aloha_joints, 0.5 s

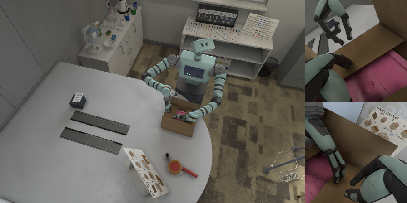R joints 61 52 -49 111 79 -85 101, 503 -94 1214, 1 38 -93, 100 -1 0, 2, tips 12 28 105, 13 50 105, 5 37 63. L joints 73 22 -48 54 129 -98 -11, 519 3 1167, -25 -2 -97, -9 100 0, 81, tips 13 22 96, 18 -100 97, 4 -101 98. Torso joints 435. Base. Camera 1455 110 2758, -53 -21 -82, -34 94 -2
[1.273, 0.386, -0.829, 0.935, 2.255, -1.704, -0.199, 1.00, 0.013, 0.022, 0.096, 0.018, -0.100, 0.097, 0.004, -0.101, 0.098, 1.073, 0.905, -0.850, 1.945, 1.376, -1.478, 1.757, 0.03, 0.012, 0.028, 0.105, 0.013, 0.050, 0.105, 0.005, 0.037, 0.063, 0.435, 0.000, 0.000, 0.000]

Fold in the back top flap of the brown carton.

[1.270, 0.385, -0.828, 0.933, 2.254, -1.701, -0.201, 1.00, 0.013, 0.021, 0.097, 0.018, -0.101, 0.097, 0.003, -0.101, 0.099, 1.287, 0.998, -0.843, 2.167, 1.621, -1.679, 1.980, 0.03, 0.012, 0.028, 0.105, 0.013, 0.050, 0.105, 0.005, 0.037, 0.063, 0.435, 0.000, 0.000, 0.000]
